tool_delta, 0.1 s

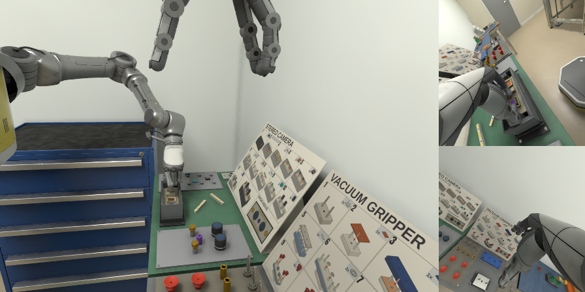R -10 11 340, 0 100 0, 98 0 19, 104, tips 9 -10 133, 25 112 135, 7 113 135, -11 113 131. L -151 453 852, 0 100 0, -22 0 98, 10, tips 17 -34 122, 18 -71 124, 7 -49 67, -11 -47 60. Base. Camera 509, 1 32 95, 100 -4 0

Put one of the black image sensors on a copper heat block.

R500500500500500500500 L500501501500500500506t499506501i500501500m500500500r500500500 B500500500
